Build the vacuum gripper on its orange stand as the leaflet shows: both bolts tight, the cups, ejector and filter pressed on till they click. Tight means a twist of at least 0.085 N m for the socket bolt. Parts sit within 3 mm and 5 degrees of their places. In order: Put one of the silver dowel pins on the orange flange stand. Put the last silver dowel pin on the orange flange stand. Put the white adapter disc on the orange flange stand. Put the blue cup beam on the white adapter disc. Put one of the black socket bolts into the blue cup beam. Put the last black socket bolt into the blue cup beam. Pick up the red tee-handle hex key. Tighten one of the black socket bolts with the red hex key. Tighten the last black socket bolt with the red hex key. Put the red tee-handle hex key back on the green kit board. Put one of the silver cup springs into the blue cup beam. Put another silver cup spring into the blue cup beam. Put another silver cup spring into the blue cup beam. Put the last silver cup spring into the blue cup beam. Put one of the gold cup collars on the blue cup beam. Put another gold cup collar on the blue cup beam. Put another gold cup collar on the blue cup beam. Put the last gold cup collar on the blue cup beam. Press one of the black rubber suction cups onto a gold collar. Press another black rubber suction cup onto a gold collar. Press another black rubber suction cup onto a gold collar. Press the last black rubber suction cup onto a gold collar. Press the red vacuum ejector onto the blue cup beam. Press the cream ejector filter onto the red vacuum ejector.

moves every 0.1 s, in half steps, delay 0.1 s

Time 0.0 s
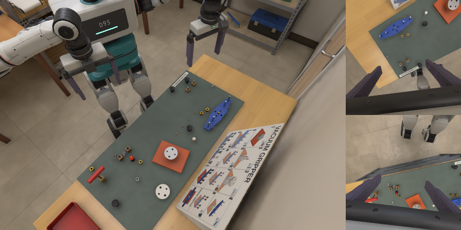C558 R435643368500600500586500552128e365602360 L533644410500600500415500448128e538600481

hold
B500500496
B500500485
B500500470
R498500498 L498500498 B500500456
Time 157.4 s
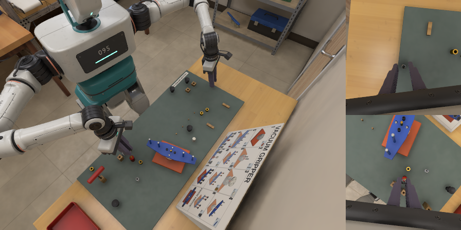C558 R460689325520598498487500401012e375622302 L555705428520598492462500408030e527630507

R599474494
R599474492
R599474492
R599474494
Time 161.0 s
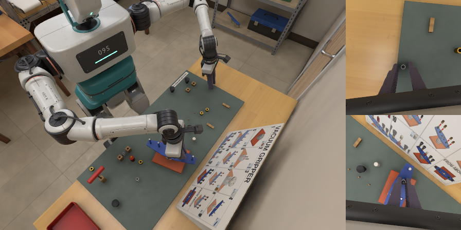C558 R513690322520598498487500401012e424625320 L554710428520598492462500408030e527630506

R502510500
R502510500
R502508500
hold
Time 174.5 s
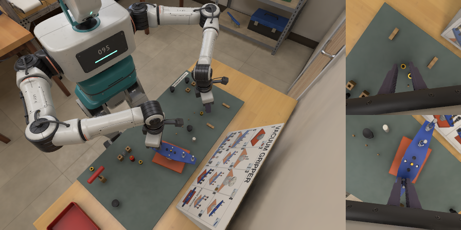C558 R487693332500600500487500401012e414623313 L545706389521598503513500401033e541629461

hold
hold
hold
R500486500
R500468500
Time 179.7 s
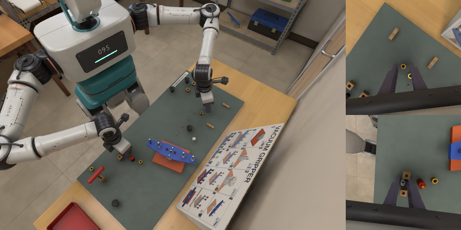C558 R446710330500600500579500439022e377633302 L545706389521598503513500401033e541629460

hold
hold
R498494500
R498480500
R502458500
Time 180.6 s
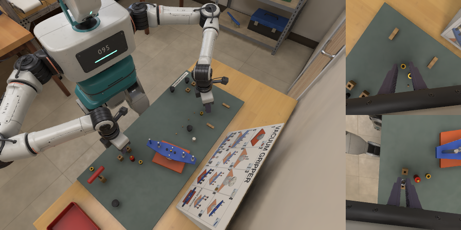C558 R448697330500600500578500437012e378627302 L545706389521598503513500401033e541629460

R569448515500532502500e570466511
R571456515500534500500
R573458515500534498500
R573460515500534498500
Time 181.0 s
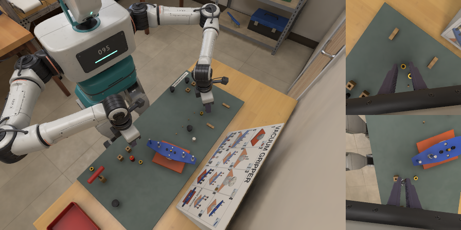C558 R462684333499600500561501421012e393620305 L545706389521598503513500401033e541629460

R570466513500532500500
R556482510498526500500
R530508506498514498500
R511520502
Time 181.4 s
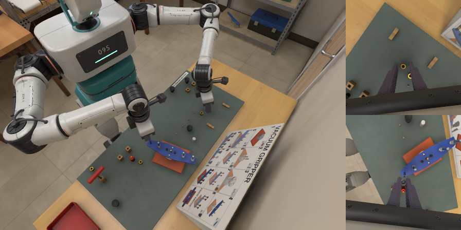C558 R477677336499600500541501409012e407616310 L545706389521598503513500401033e541629460

R500514500502502498500
R500504500
hold
hold
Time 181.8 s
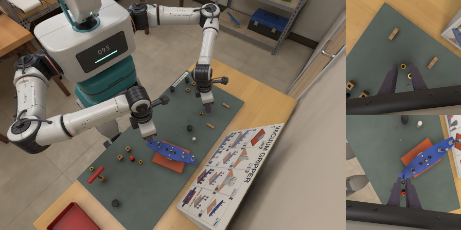C558 R478680336500600500538500408012e407618310 L545706389521598503513500401033e541629460

R500502500 L500502500
R500506500 L498506500
R500510500 L498508500
R500510500 L498510500
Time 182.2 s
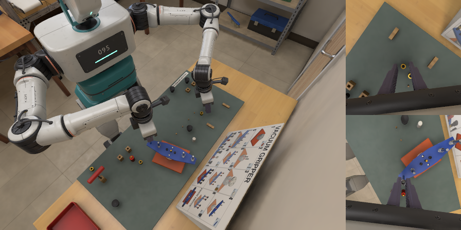C558 R478681336500600500538500408012e408618310 L545707389521598503513500401033e541629461

R500510500 L500512500
R500512500 L500512500
R500512500 L500510500
R500510500 L500508500
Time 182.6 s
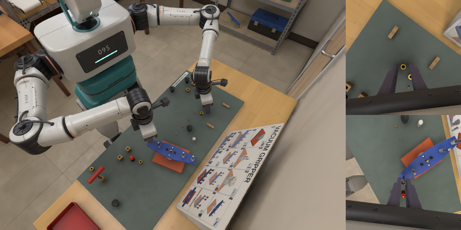C558 R478683336500600500538500408012e408619310 L544709389521598503513500401033e541630460

R500510500 L500506500
R500512500 L500504500
R500512500
R500510500
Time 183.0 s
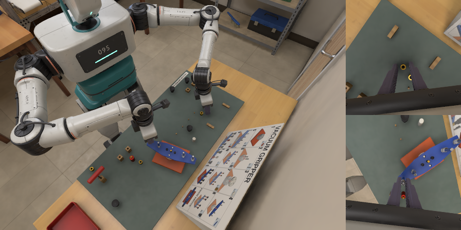C558 R478686336500600500538500408012e408621310 L544710389521598503513500401033e541631460

R500510500
R500512500
R500512500
R500510500
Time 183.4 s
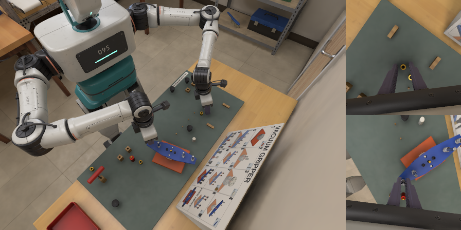C558 R478688336500600500538500408012e408622310 L544710389521598503513500401033e541631460

R500510500
R500510500
R500510500
R500512500
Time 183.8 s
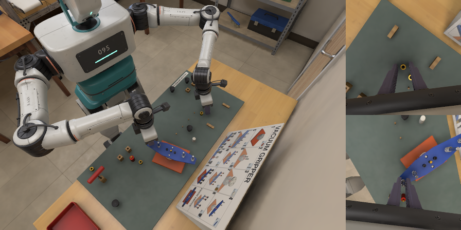C558 R478691336500600500538500408012e408623310 L544710389521598503513500401033e541631460

R500512500
R500510500
R500508500
hold
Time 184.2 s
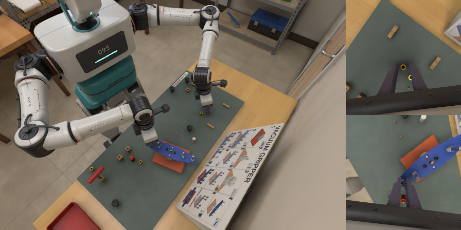C558 R478693336500600500538500408012e408624309 L544710389521598503513500401033e541631460

hold
R500502500500500500514 L500500500500500500468
hold
hold
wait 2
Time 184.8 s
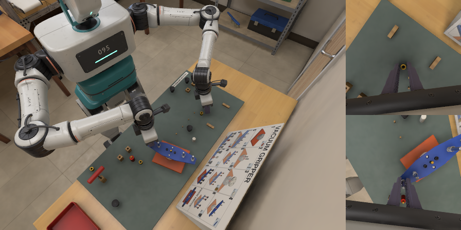C558 R478693336500600500538500408012e408624309 L544710389521598503513500401015e541631460

hold
R500494500 L500492500
R500480500 L500478500
R498460498 L495460489500502500500
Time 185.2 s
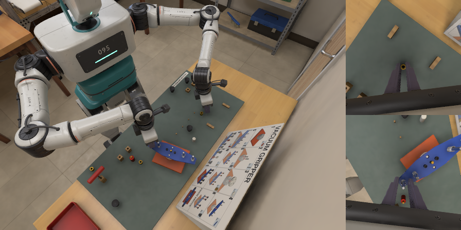C558 R478693336500600500538500408026e408624309 L544710389521598503513500401014e541630460

R493436495500502500500 L488440466500506500500
R476438483500506500500 L481436441500512500500e496470444
R449472464500514502500 L474448418500518500500e491474422
R430504450500522500500 L471462404500520500500e485480413
